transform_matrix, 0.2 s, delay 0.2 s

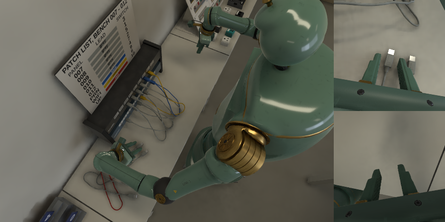R 375 -298 156, 16 8 -98, 42 -91 0, 33. L 426 301 27, -24 -67 -71, -94 35 -1, 33. Base. Camera 165 437 998, 21 -35 -91, -88 -47 -2
right matrix: 0.894 0.419 0.157 0.375 0.412 -0.908 0.076 -0.298 0.174 -0.004 -0.985 0.156; gripper: 0.033
left matrix: -0.256 -0.937 -0.240 0.426 -0.659 0.350 -0.666 0.301 0.708 -0.013 -0.707 0.027; gripper: 0.033
base: 0.000 0.000 0.000

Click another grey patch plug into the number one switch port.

right matrix: 0.894 0.419 0.157 0.376 0.412 -0.908 0.076 -0.298 0.174 -0.003 -0.985 0.156
left matrix: -0.251 -0.939 -0.236 0.425 -0.663 0.344 -0.664 0.299 0.705 -0.010 -0.709 0.019
